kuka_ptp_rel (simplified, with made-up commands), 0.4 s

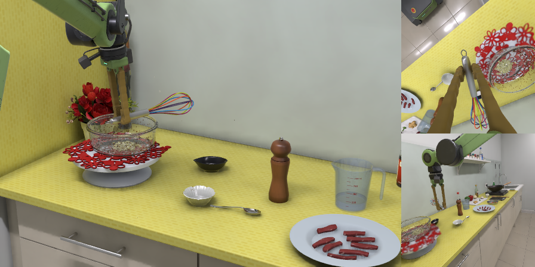R joints -18 31 113 -4 85 41, 819 235 1113, 9 -4 -99, 39 92 -1, 16. Torso joints 303. Camera -454 -716 1631, 82 46 -34, 49 -87 0

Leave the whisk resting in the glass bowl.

PTP_REL {A1 -3.14, A2 4.25, A3 -3.45, A4 2.73, A5 3.39, A6 -12.31}
GRIP(0.0)
